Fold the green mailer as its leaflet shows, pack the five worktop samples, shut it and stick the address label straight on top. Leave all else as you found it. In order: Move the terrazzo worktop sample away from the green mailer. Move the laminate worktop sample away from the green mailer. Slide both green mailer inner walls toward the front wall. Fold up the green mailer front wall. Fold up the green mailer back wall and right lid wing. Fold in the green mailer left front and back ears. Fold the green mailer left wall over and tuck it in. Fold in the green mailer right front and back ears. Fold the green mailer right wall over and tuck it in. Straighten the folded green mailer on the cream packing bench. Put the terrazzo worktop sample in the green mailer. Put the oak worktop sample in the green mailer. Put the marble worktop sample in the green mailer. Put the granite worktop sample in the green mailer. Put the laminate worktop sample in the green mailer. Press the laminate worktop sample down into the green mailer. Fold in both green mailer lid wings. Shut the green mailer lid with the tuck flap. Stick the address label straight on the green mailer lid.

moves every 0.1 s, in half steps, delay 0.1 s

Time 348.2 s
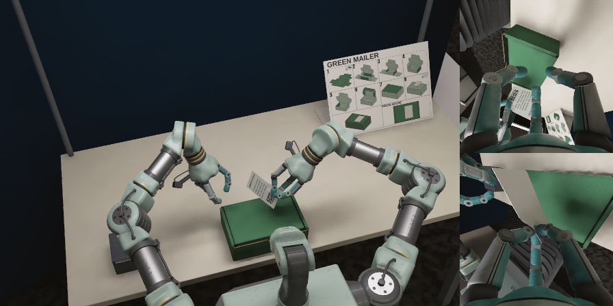C545 R521802507436575484576559473000t500494646i506504647m494502645e620774484 L476805509529595492415530543036t500526647i522487646m477487646e424767456

R496498480473530514500 L493504486506478538500
R496498480471530515500 L495504487507478537500
R496498480471530515500 L495504487506478534500e519484507
R496498480471528515500 L495502491505484522500
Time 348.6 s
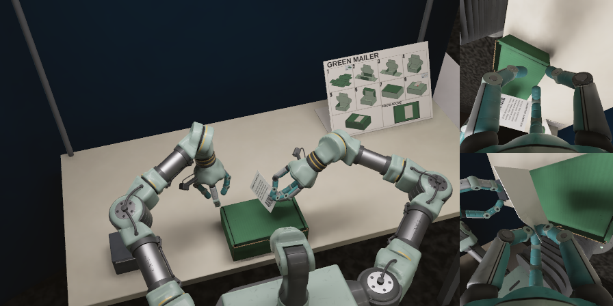C545 R520802504427567485564558450000t500494646i506504647m494502645e624779481 L475806508508600498405508531036t500526647i522487646m477487646e426762457

R494498480469528514500 L496500494503492512500
R494498480469526514500
R494498480469526514500
R496498480469524514500
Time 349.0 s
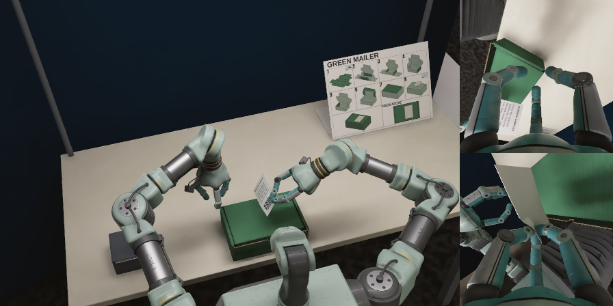C545 R519802501420558486550552431000t500494646i506504647m494502645e628783478 L474806507500600500403500526036t500526647i522487646m477487646e427762457

R497498483472520513500
R497498488480514508500
R497496492
hold
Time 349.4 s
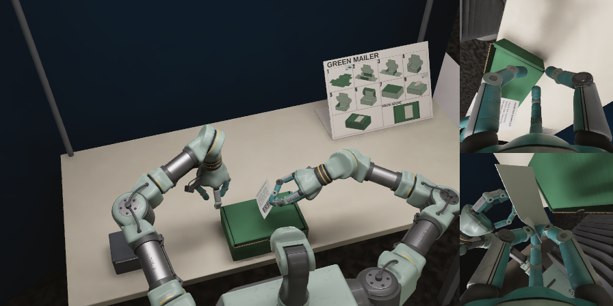C545 R519802499414550488538544418000t500494646i506504647m494502645e631786476 L474806507500600500404500526036t500526647i522487646m477487646e427762457

hold
hold
hold
R499498497
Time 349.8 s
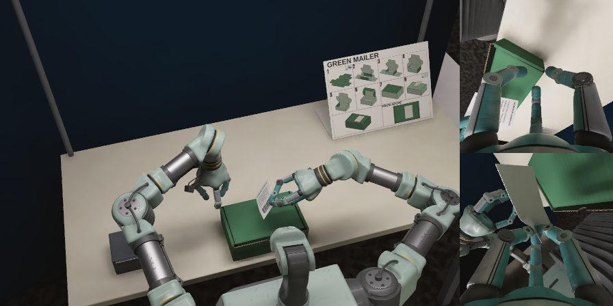C545 R518801499414550488537544418000t500494646i506504647m494502645e631786476 L474806507500600500404500526036t500526647i522487646m477487646e427762457

hold
L498498499
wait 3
R480522495499500502500
R465546494498500504500
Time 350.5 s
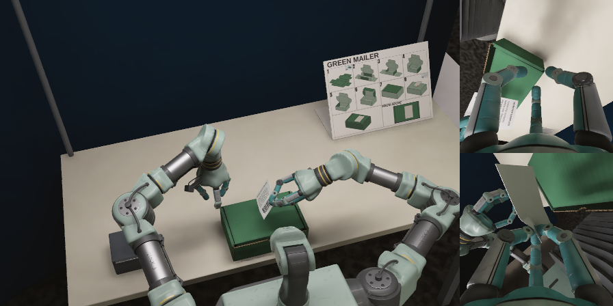C545 R518802499414550488537544418000t500494646i506504647m494502645e631786476 L474806507500600500404500526036t500526647i522487646m477487646e427762457

R461568493498500504500
R475570497500500504500
R499564497
R520552500501500498500
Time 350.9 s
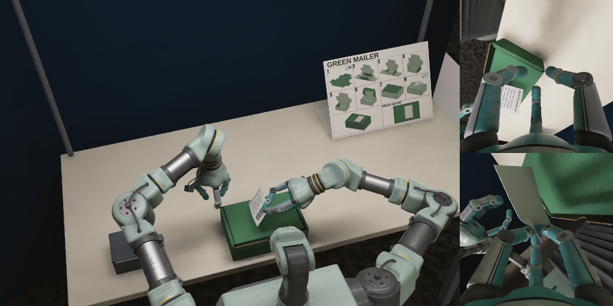C545 R513813499413548487536544418000t500494646i506504647m494502645e628793477 L474806508500600500404500526036t500526647i522487646m477487646e427762457

R532540502502500492500
R534534503502500490500
R530532503503500488500
R527532504502500486500
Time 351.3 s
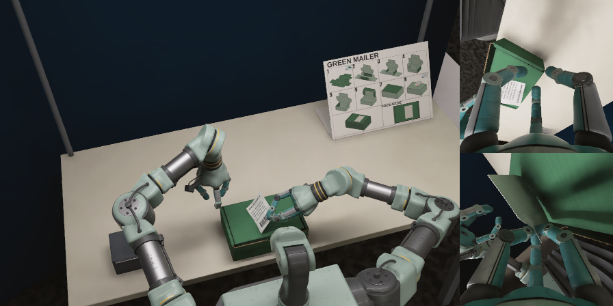C545 R518820499415551487538543418000t500494646i506504647m494502645e631794474 L474806507500600500404500526036t500526647i522487646m477487646e427762457

R521530501502500486500
R515526501502500486500
R510516498
hold
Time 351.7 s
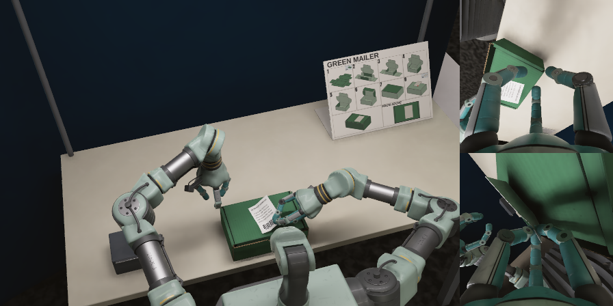C545 R522826500420558488541541419000t500494646i506504647m494502645e632793474 L474806507500600500404500526036t500526647i522487646m477487646e427762457

hold
R499498497
hold
hold
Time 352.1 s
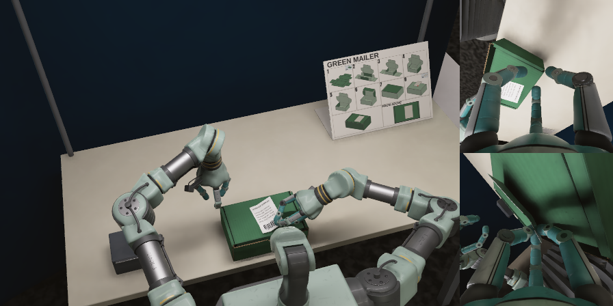C545 R523827500420559488542541419000t500494646i506504647m494502645e632793474 L474806507500600500404500526036t500526647i522487646m477487646e427762457

R498498499500504500500
R496498500500510500500
R496498500500512500500
R496496500500514500500
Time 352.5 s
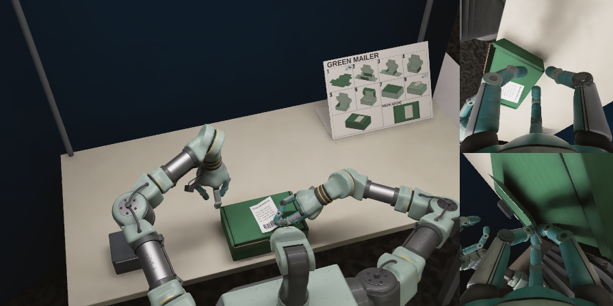C545 R522827501419559491539541417000t500494646i506504647m494502645e632793473 L474806507500600500404500526036t500526647i522487646m477487646e427762457

R497496501500514500500
R497496501500512500500
R497496501500508500500
hold
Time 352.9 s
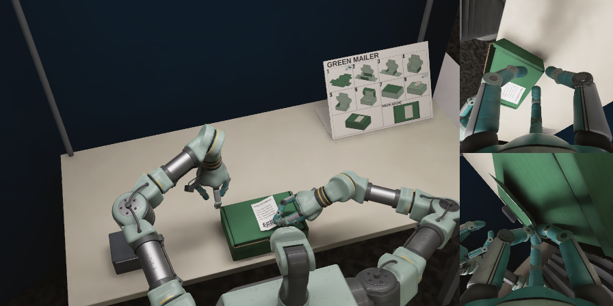C545 R522827501419559497532540414000t500494646i506504647m494502645e633793473 L474806507500600500404500526036t500526647i522487646m477487646e427762457

hold
hold
L527508504500512500500t500496500i497502500m503502500
L557518510502524501500t500496499i496503499m504503499
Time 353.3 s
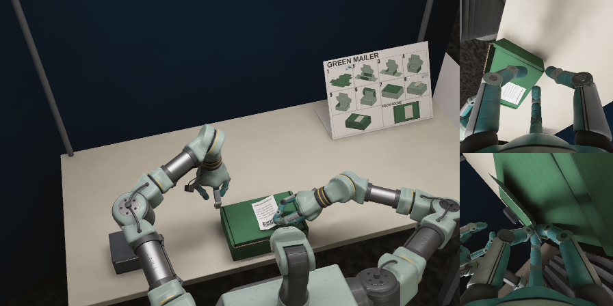C545 R522827501419559497532540414000t500494646i506504647m494502645e633793473 L474806508500600500404500526036t500526647i522487646m477487646e428762457

L589528518502536501500t500488495i485509493m515509493
L605532521504542502500t500498499i497502499m503502499
L611536524504544502500t500491497i489506495m511506495
L611536522504546500500t500506503i506496504m494496504
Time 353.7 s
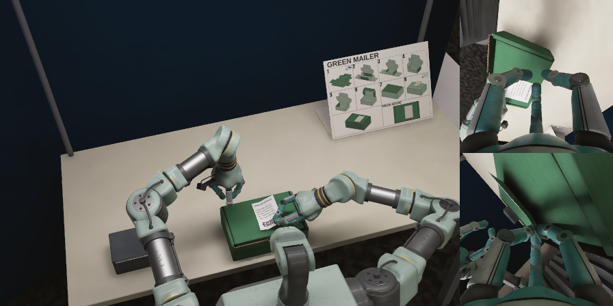C545 R522827501419559497532540414000t500494646i506504647m494502645e633793472 L489811511499600501411499546017t500518644i513493643m486492643e441764463

L610538521504546500500t500498500i497501500m503501500
L604538518504542500500t500506503i508495504m493496504
L581542512502530501500i505497502
L555544506502518501500
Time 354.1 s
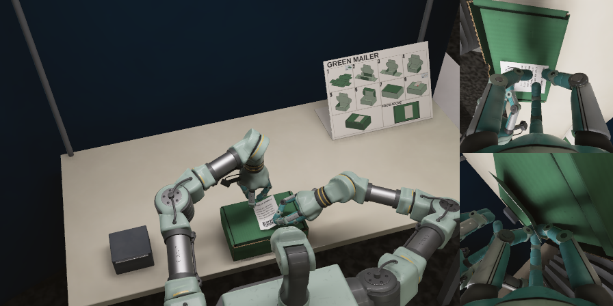C545 R522827501419559497532540414000t500494646i506504647m494502645e633793473 L510819515499600503427497569023t500521646i517490646m483490646e457767467

R496500498 L529542500
R496502498 L510536498
R498504499 L502530496
R498504499 L499528497
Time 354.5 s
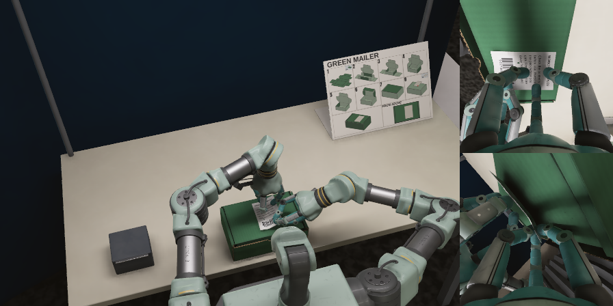C545 R522827502419559497532540414000t500494646i506504647m494502645e633793473 L513826516499600503430497571027t500522647i519489647m481489647e460772468

Rt500520487i474484478m523488481 L499526497
Rt500523485i471482475m526487478 L499522497
Rt500525483i469481471m529485475 L496518498
Rt500526481i468480469m530485473
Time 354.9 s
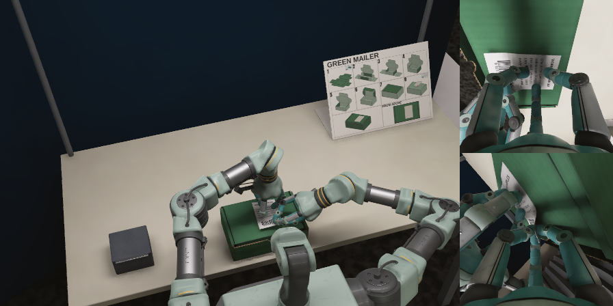C545 R522828502419559498532540414000t500493646i505504647m494501645e633793473 L514829515499600504430497571028t500522647i519490645m481489646e460774468

L496516500
Rt500526482
Li501499502
R499498497502500501500i469480470 Li501498502
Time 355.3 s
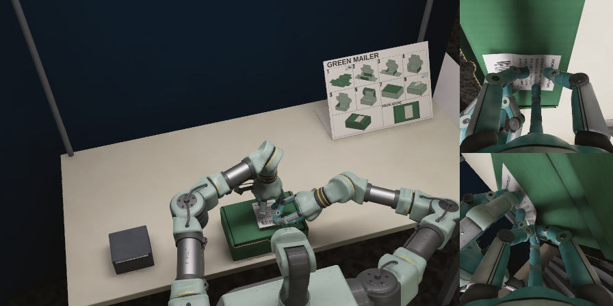C545 R522828502419559497532540414000t500493646i504504647m494501645e633793473 L514829515499600503430497571028t500522647i519490645m481488646e460774468

Lm499501501
Li501498503
Lt500501500
L497510501
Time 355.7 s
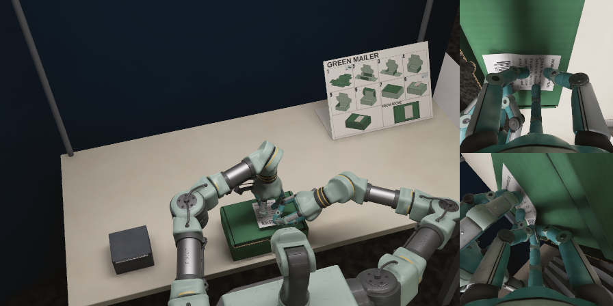C545 R522828502420559498532540414000t500493646i504504647m494501645e633793473 L514829515500600503430497571027t500522647i519490646m481489646e460774468

L497502501
L497498501502498501500i502498503
R500498500501494503500 L498498499502494501500
R502498501502490501500 L499500497502490501500i502499502
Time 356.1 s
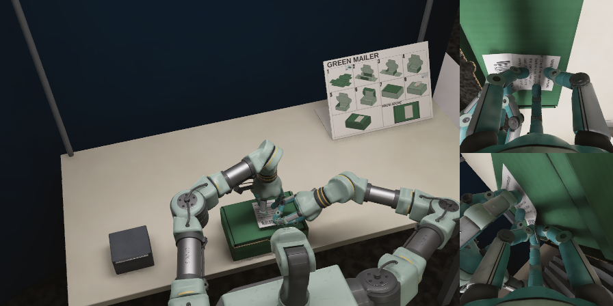C545 R522828502420559498532540414000t500493646i504504647m493501645e633793473 L514828516499600503429497571029t500522647i519488647m480489647e461773468

R505500503500488500500 L497502496502488501500m501500499e505514503
R505500503500490500500 L499502497500490500500
hold
Li503500500m500499500
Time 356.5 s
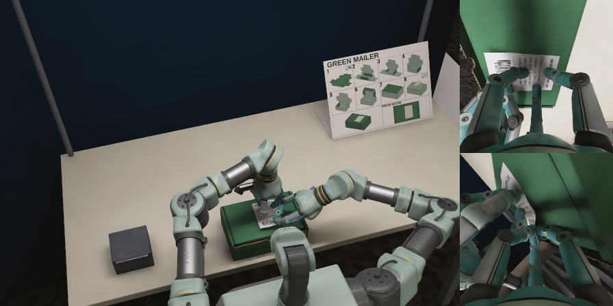C545 R522828502420559492538540416000t500494646i504504647m493500645e632793474 L513828516499600503425497566028t500523647i518488648m481490646e461774468

hold
hold
L499510497
L497516496
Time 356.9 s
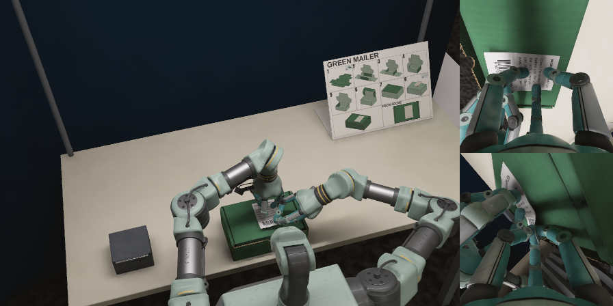C545 R522828502420559492538540417000t500494646i504504647m493501645e632793474 L514828516499600503425497566028t500523647i519488647m481489646e461774468

L497518496
R500498500
Lm500499501
Li503499502
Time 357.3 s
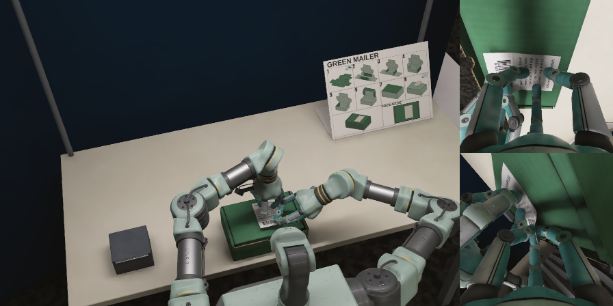C545 R523828502420559492538540416000t500493646i504504647m493500645e632793474 L514829516499600503425497566028t500523647i519489646m481490646e461775468

Lt500499500i502499501
Lt500496499i496502499m504502499
Lt500492497i492505497m508504497
hold
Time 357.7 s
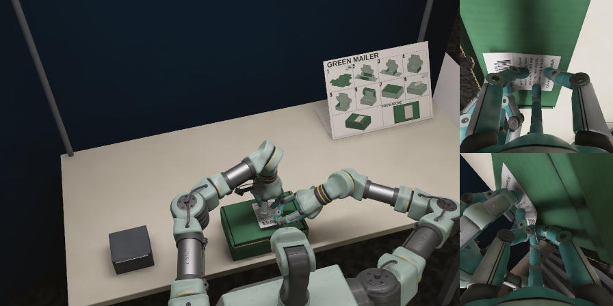C545 R523828502420559492538540416000t500493646i504504647m493500645e632793474 L514829516499600503425497566027t500521646i519489645m481490646e461775468

R501496498t500514492i483488487m517492489 Lt500496498
R501492498t500499500i500499500m501500500 Lt500500501i499500500m502501500
R502488496t500498500i501501500m499501500 Lt500502502i502499502m498499502
R500484496t500498500i502501500m498501500 Lt500504502i504498502m496498502
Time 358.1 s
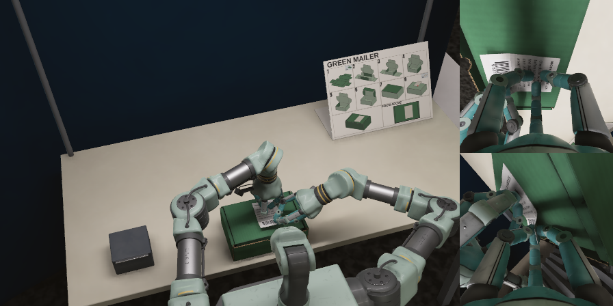C545 R523827502420559492538540416001t500491647i506505648m492501646e632793474 L513830516499600504425496566012t500515643i512493643m488493643e461775468

R500484496t500498499i502501498m497502499 Li504497502m496498502
R500488496t500493500i506504498m494505500 Lt500505502i505497502m495498502
R502492492t500491500i508506497m493506501 Lm495497503
R507494486m493507501 Lt500505503i505497503
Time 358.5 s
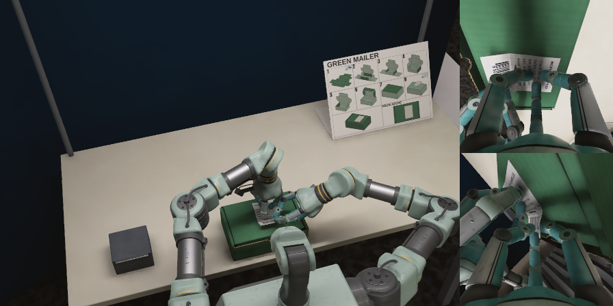C545 R522826502420559492538540417011t500487646i513507648m488503645e632792474 L514830516499600504425496566014t500516644i513493643m487493644e461775468

R514496480i505505497m495506501
R518498475500500500500i504506498m498503500
R521498475 Li504498502m496498502
R520498472
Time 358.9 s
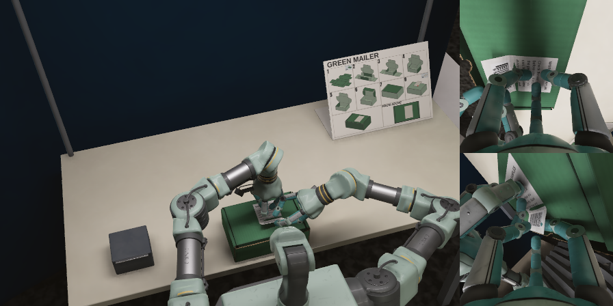C545 R524825499419559492538541417023t500481647i520506645m483510646e634792472 L514829515499600503425497566019t500517645i514490645m485490645e461775468

R518498471i500507500
R518500471
R516500475i496510500
Ri494511500
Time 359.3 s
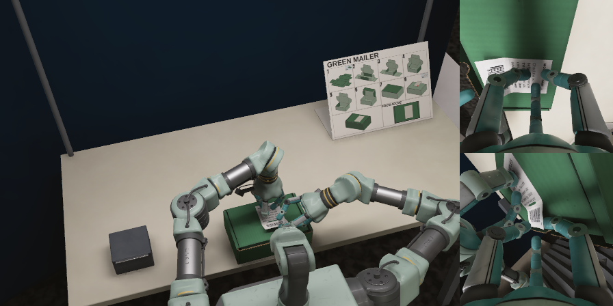C545 R526825496419559493538542417025t500481647i523504646m483510646e637791469 L514829515499600503425497566020t500517645i515490645m485490645e461775468

Ri493512500
Ri492512500
Ri492512499
Ri492510499
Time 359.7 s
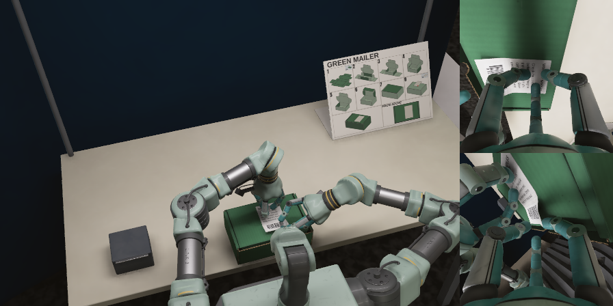C545 R527825495419559493538541417024t500481647i521507647m483510646e638791468 L514829515499600503425497566020t500518645i515490645m485490645e461775468

Ri492510499
R503494499490502498500i495506499 L496516500
R502490505482500496500i501497500 L496518500
R503486508477500493500i503493501
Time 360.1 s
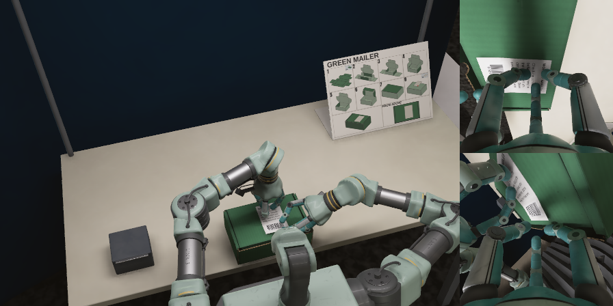C545 R528825494420559491538538416024t500481647i512518646m483510646e638791468 L514829515499600503425497566020t500518645i515490645m485490645e461775468

R505484509475500492500i504493501
R505484509475500492500
R505486509475500492500i501498500
R505486509475500492500
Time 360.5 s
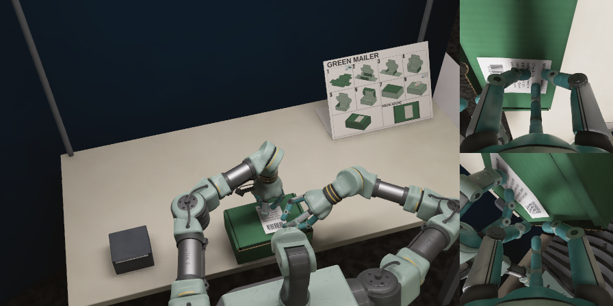C545 R529822495422560482539524411023t500481647i516510647m483510646e635790471 L514829515499600504425497566020t500518645i515490645m485490645e461775468

R503488508477500493500
R502490505484500497500
hold
hold
